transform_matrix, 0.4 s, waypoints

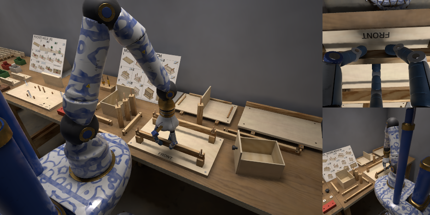R 320 -162 79, -1 1 -100, 54 84 0, 32, tips 0 -29 147, 26 12 147, -13 8 147. Base. Camera -241 -477 697, 71 42 -56, 49 -87 -5
matrix: -0.842 0.539 -0.012 0.320 0.539 0.842 0.011 -0.162 0.016 0.003 -1.000 0.079; gripper: 0.032; thumb: 0.000 -0.029 0.147; index: 0.026 0.012 0.147; middle: -0.013 0.008 0.147
base: 0.000 0.000 0.000

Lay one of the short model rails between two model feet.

gripper: 0.036; thumb: 0.000 -0.026 0.147; index: 0.023 0.013 0.147; middle: -0.023 0.013 0.147
